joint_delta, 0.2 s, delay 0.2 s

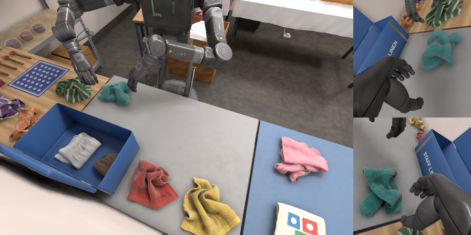R joints 72 65 -67 101 90 -59 -15, 501 -281 913, 0 0 -100, 70 72 0, 56, tips 15 11 124, 21 82 125, 4 82 125, -13 83 122, -28 85 109. L joints 68 22 -64 101 56 -74 19, 488 -29 908, 1 0 -100, -64 77 -1, 56, tips 15 -12 124, 21 -82 125, 4 -82 125, -13 -82 122, -27 -85 109. Torso joints 260. Base. Camera 1020 290 1514, -53 -13 -84, -23 97 0

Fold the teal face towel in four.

R491510496523481512532501t500500500i500500500m500500500r500500500l500500500 L511455492453492501497501t500500500i500500500m500500500r500500500l500500500 B500500500
